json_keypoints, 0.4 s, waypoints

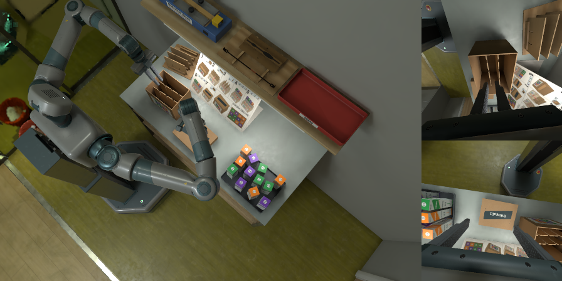R 443 -361 258, 0 0 -100, 0 100 0, 128. L 508 -36 242, 4 -45 -89, 99 13 -2, 19. Base. Camera 181 -809 1723, 17 22 -96, 67 -74 -5
{"right": {"points": [443.5, -361.3, 378.4, 443.2, -435.3, 258.4, 443.3, -287.3, 258.4]}, "left": {"points": [503.9, 17.9, 348.7, 527.8, -33.9, 241.4, 489.0, -38.9, 242.2]}, "base": [0.0, 0.0, 0.000]}

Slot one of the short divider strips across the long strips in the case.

{"right": {"points": [443.6, -361.0, 378.4, 443.4, -435.1, 258.5, 443.4, -287.1, 258.4]}, "left": {"points": [526.0, 42.4, 338.1, 544.7, 37.9, 218.1, 506.1, 31.5, 218.7]}}
